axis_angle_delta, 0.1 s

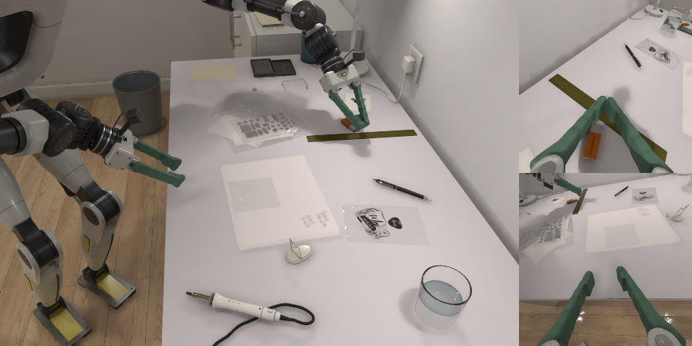R 479 123 55, 47 61 -63, 79 -61 0, 46. L 721 584 41, 72 -24 -65, -32 -95 0, 0. Camera 1121 -404 708, -47 62 -63, 80 60 0

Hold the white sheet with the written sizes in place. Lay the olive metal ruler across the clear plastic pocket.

right position: -1.4 -2.4 0.1; rotation: -0.62 0.79 -0.01 0.4
left position: -2.4 -2.2 0.0; rotation: -0.04 -0.03 -1.00 9.0
